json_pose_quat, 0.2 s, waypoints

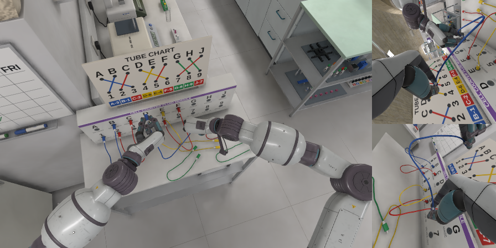R 841 -102 1067, 44 3 -90, 39 89 23, 1, tips 21 41 153, 25 70 155, 9 56 78. L 839 79 1247, 97 -1 -24, 0 100 -6, 0, tips 21 -44 153, 24 -73 155, 9 -56 79. Base. Camera 427 47 2002, 42 -13 -90, -29 -96 0
{"right": {"position": [0.841, -0.102, 1.067], "rotation": [0.215, 0.224, 0.948, 0.068], "gripper": 0.001, "thumb": [0.021, 0.041, 0.153], "index": [0.025, 0.070, 0.155], "middle": [0.009, 0.056, 0.078]}, "left": {"position": [0.839, 0.079, 1.247], "rotation": [0.618, -0.018, 0.786, -0.022], "gripper": 0.000, "thumb": [0.021, -0.044, 0.153], "index": [0.024, -0.073, 0.155], "middle": [0.009, -0.056, 0.079]}, "base": [0.000, 0.000, 0.000]}

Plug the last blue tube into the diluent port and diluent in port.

{"right": {"position": [0.846, -0.031, 1.052], "rotation": [0.316, 0.154, 0.935, 0.056], "gripper": 0.000, "thumb": [0.022, 0.053, 0.150], "index": [0.027, 0.059, 0.152]}, "left": {"position": [0.842, 0.163, 1.184], "rotation": [0.576, -0.019, 0.817, -0.023], "thumb": [0.022, -0.049, 0.152], "index": [0.025, -0.067, 0.154], "middle": [0.009, -0.055, 0.081]}}
